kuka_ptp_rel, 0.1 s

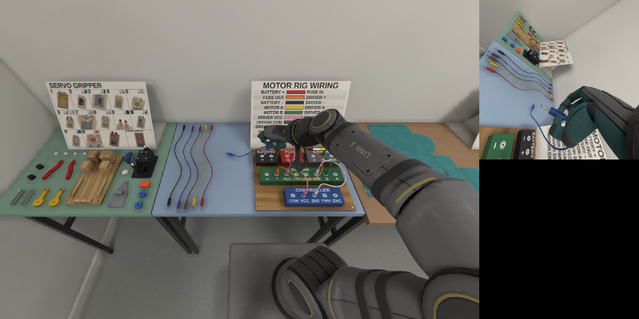R joints -29 -24 -29 132 -148 -35 100, 406 67 269, 29 -1 -96, 58 80 16, 0, tips 14 32 89, 16 50 91, 5 38 52. Torso joints 557. Base. Head 0 52. Camera 14 158 702, 62 0 -79, 0 -100 0

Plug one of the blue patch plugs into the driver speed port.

PTP_REL {A1 3.50, A2 3.50, A3 4.72, A4 1.02, A5 0.68, A6 8.33, A7 0.38}
